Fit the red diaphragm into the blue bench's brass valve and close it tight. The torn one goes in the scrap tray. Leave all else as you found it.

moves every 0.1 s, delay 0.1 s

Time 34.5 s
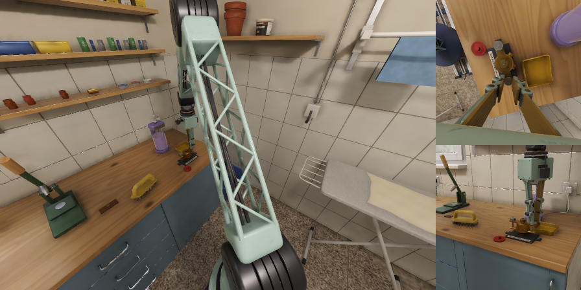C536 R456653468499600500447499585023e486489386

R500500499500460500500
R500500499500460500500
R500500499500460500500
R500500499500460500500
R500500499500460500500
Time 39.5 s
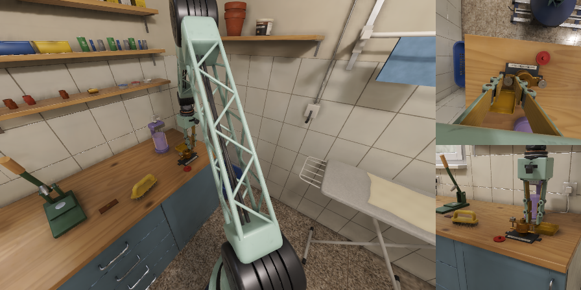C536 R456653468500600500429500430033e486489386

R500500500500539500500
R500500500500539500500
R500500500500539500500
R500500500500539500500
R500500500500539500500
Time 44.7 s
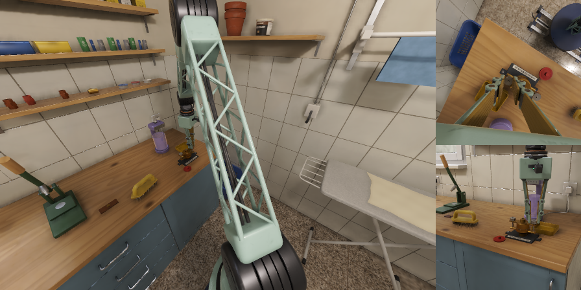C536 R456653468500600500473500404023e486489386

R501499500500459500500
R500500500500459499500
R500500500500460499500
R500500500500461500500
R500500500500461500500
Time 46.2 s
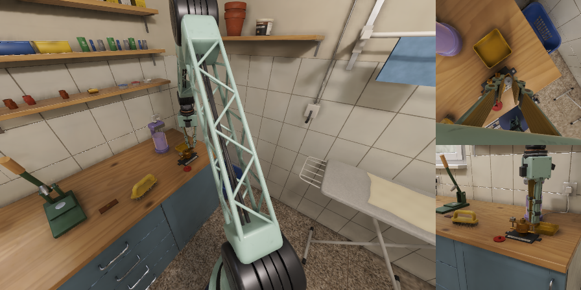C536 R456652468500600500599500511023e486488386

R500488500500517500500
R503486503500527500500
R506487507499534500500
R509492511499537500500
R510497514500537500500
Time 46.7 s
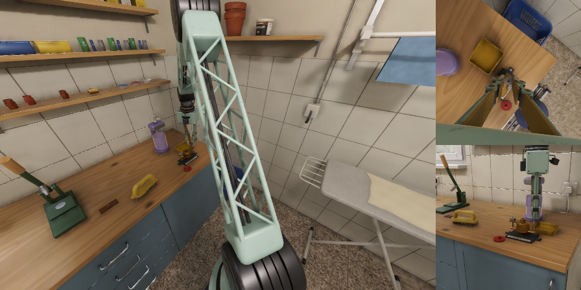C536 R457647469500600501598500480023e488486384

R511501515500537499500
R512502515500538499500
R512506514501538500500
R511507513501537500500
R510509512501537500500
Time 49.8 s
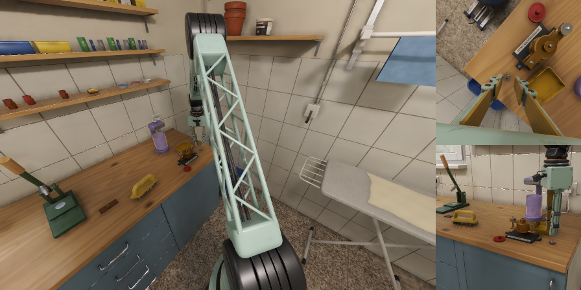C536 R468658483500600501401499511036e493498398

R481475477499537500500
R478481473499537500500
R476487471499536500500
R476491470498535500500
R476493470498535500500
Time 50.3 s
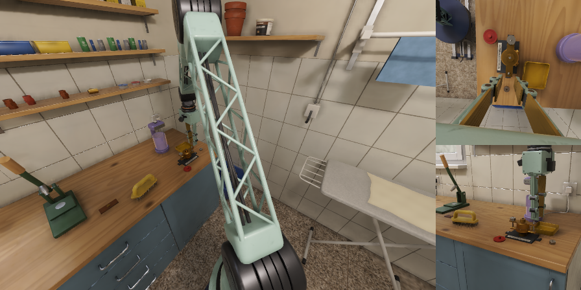C536 R457647470500600501432499573036e489487385

R476496470499535500500
R476499469499535501500
R476499470499535501500
R477501473499532501500
R481506477498527500500
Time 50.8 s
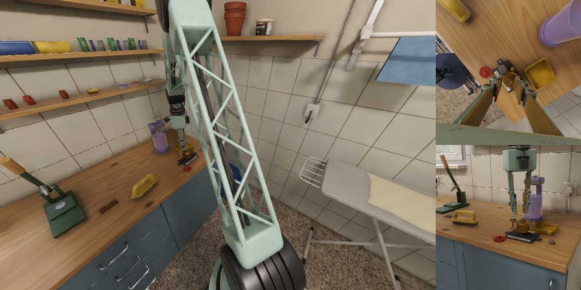C536 R444645454500600501491499600036e481481375

R488509485498522500500
R495515493499518501500
R499518498499513501500
R500515500499507501500
R500509501500503501500
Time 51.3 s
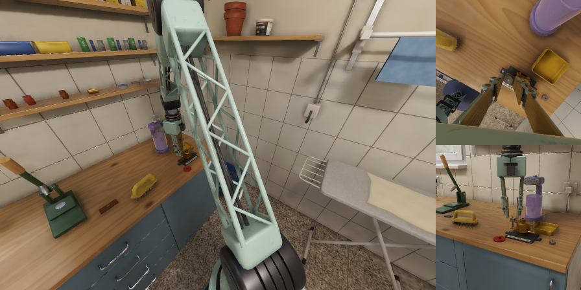C536 R440652448501600500526500597036e477482374

hold
R500500500
hold
hold
R500500500500500500464
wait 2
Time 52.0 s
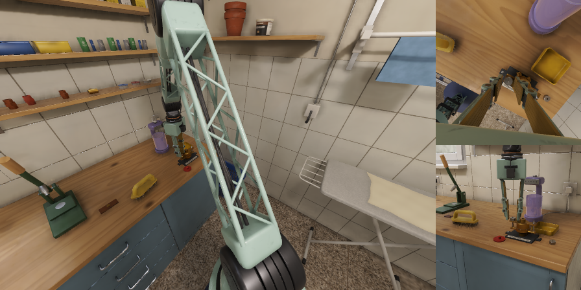C536 R440654448500600500527500596036e477483376

hold
hold
hold
hold
hold
R500500500500488500500
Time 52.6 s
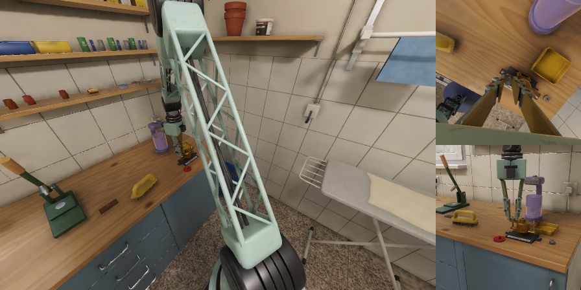C536 R440654448500600500527500596023e477483376

R500500500500476500500
R500500500500467500500
R500500500500463500500
R500500500500461500500
R500500500500461500500
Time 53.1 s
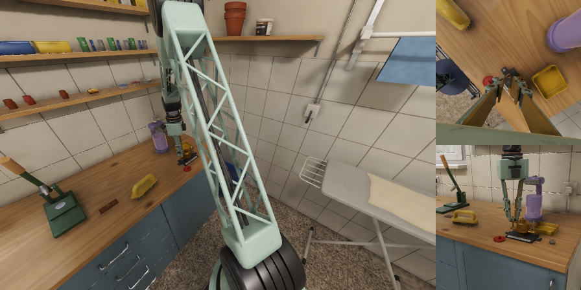C536 R440654448500600500482500598023e477483376

R500500500500461500500
R500500500500461500500
R500500500500460500500
R500500500500460500500
R500500500500461500500
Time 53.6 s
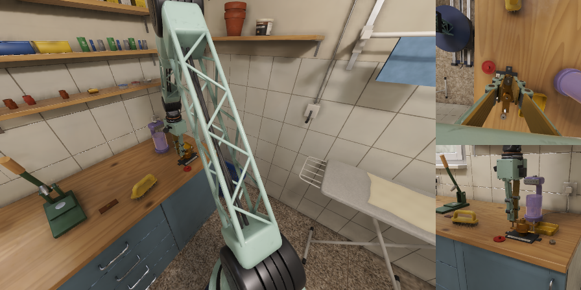C536 R440654448500600500419500559023e477483376

R500500500500461500500
R500500500500460500500
R500500500500461500500
R500500500500461500500
R500500500500461500500
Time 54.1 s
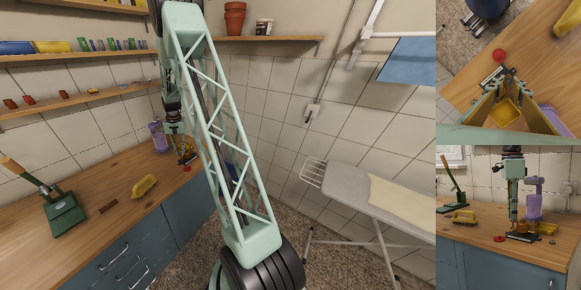C536 R440654448500600500401500488023e477483376

R500500500500460500500
R500500500500460500500
R500500500500461500500
R500500500500461500500
R500500500500461500500
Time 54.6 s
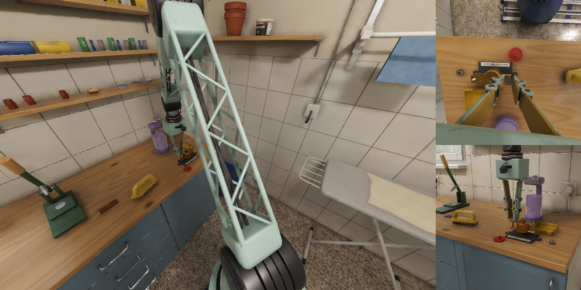C536 R440653448500600500435500424023e477483376

R500500500500461500500
R500500500500461500500
R500500500500460500500
R500500500500460500500
R500500500500461500500
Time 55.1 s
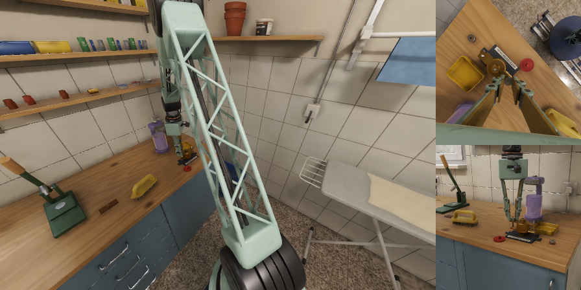C536 R440653448500600500505500400023e477483376

R500500500500461500500
R500500500500460500500
R500500500500460500500
R500500500500461500500
R500500500500461500500
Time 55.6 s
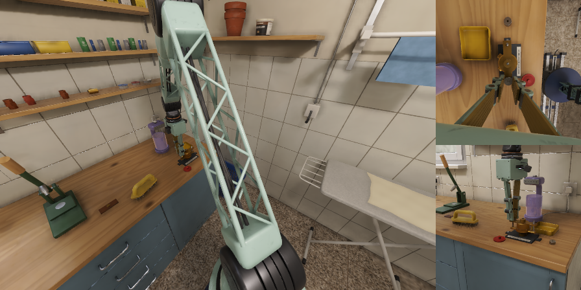C536 R440653448500600500572500431023e477483376

R500500500500461500500
R500500500500461500500
R500500500500461500500
R500500500500465500500
R500500500500472500510
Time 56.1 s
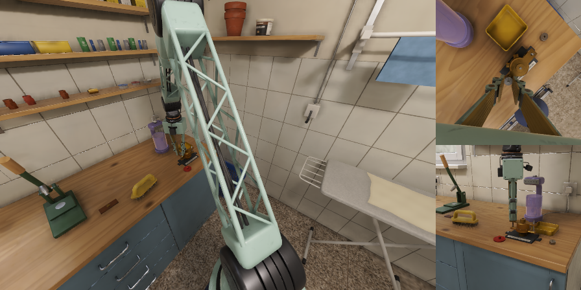C536 R440653448500600500600500498023e477483376

R500500500500484500500
hold
hold
hold
hold
R500500500500512500500
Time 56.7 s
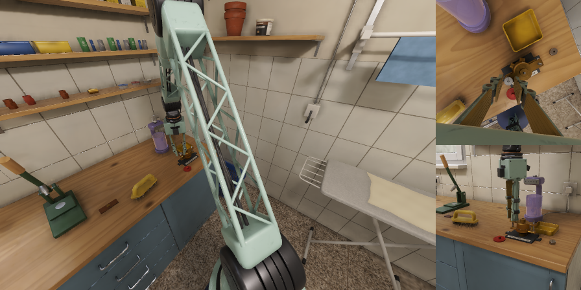C536 R440653448500600500597500524033e477483376

R500500500500525500500
R500500500500534500500
R500500500500538500500
R500500500500540500500
R500500500500541500500
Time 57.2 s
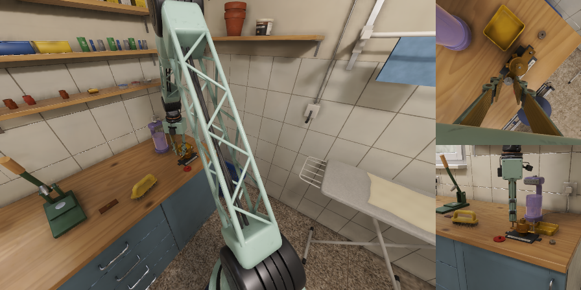C536 R440653448500600500598500478033e477483376

R500500500500541500500
R500500500500540500500
R500500500500539500500
R500500500500539500500
R500500500500539500500
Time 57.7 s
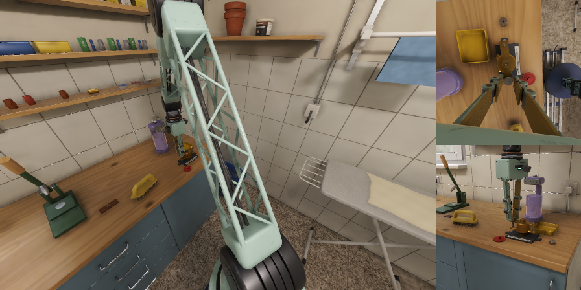C536 R440653448500600500555500416033e477483376

R500500500500539500500
R500500500500539500500
R500500500500539500500
R500500500500539500500
R500500500500539500500
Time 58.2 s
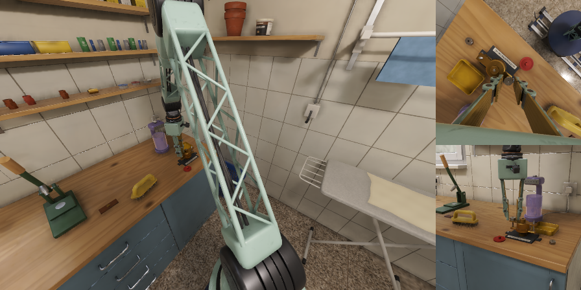C536 R440653448500600500483500401033e477483376

R500500500500539500500
R500500500500539500500
R500500500500539500500
R500500500500539500500
R500500500500540500500
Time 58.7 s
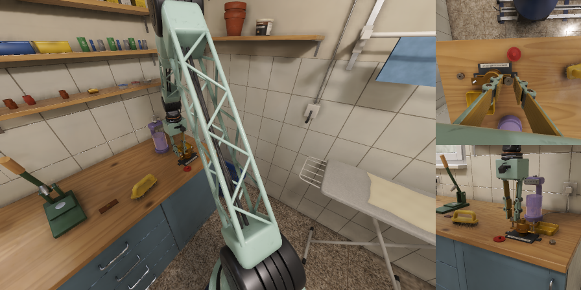C536 R440653448500600500420500440033e477483375

R500500500500539500500
R500500500500539500500
R500500500500539500500
R500500500500540500500
R500500500500540500500
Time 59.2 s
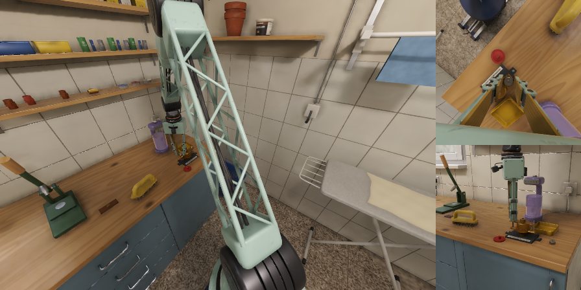C536 R440653448500600500401500510033e477483375

R500500500500539500500
R500500500500539500500
R500500500500539500500
R500500500500539500500
R500500500500539500500
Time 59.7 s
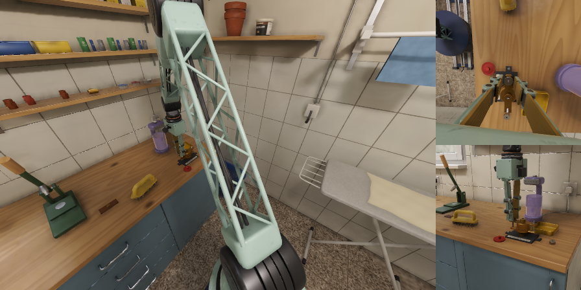C536 R440653448500600500429500571033e476483376

R500500500500540500500
R500500500500541500500
R500500500500540500500
R500500500500539500500
R500500500500536500500
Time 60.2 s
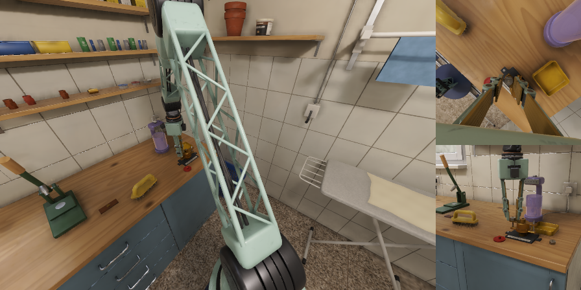C536 R440653448500600500505500600033e477483376

R500500500500530500467
R500500500500520500500
R500500500500510500500
R500500500500504500500
hold
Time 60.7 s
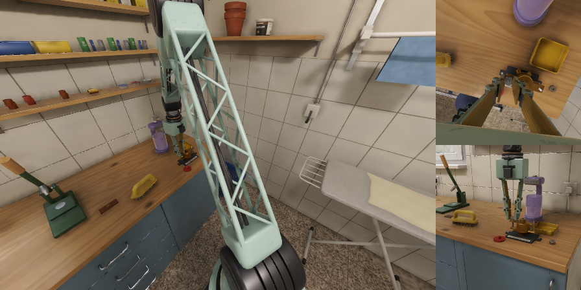C536 R440653448500600499551501586024e477483376

hold
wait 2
R500500500500488500500
R500500500500475500500
R499500500500466500500
R499500500500462500500
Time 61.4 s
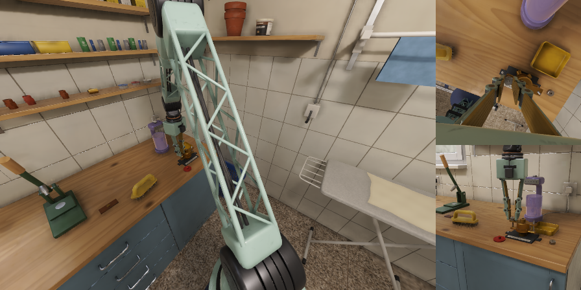C536 R440653448500600499535500594023e477483376

R500500500500461500500
R500500500500461500500
R500500500500461500500
R499500500500460501500
R500500500500460501500
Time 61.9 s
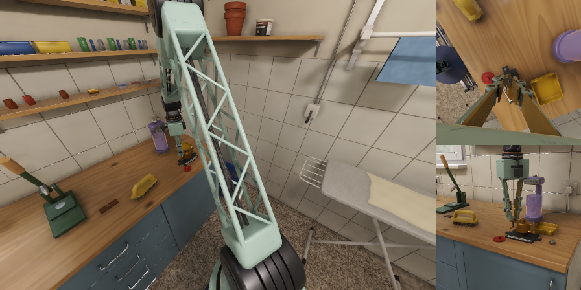C536 R440653448501600500463500593023e476483376

R500500499500460500500
R500500499500459500500
R500500499500460500500
R500500499500461500500
R500500499500461500500
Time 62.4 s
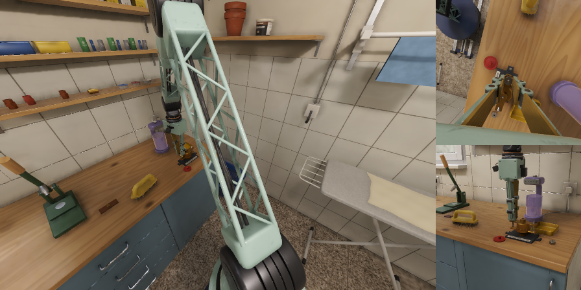C536 R440653448500600500409500541023e477483376

R500500499500460500500
R500500499500460500500
R500500499500461500500
R501500499500461500500
R501500499500461500500
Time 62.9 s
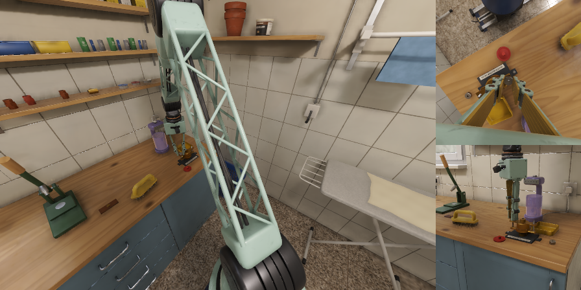C536 R440653448500600500405500468023e477483376

R501500499500461500500
R501500499500461500500
R501500499500460500500
R501500499500460500500
R501500499500461500500
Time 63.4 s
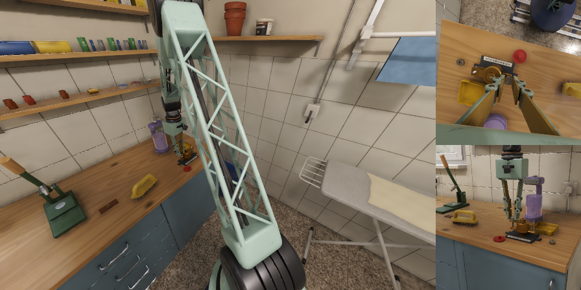C536 R440653448500600500453500411023e477483375

R501500500500461500500
R501500500500461500500
R501500500500461500500
R501500500500461500500
R501500500500461500500
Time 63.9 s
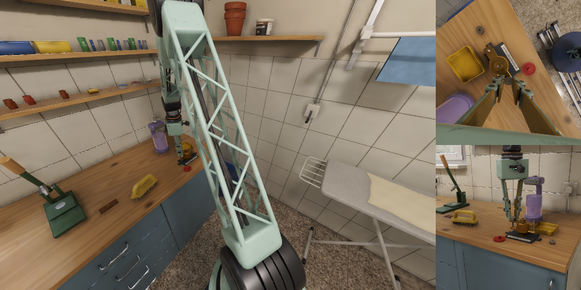C536 R440653448500600500526500403023e477483376

R501500500500460500500
R501500500500460500500
R501500501500461500500
R501500501500461500500
R501500501500460500500
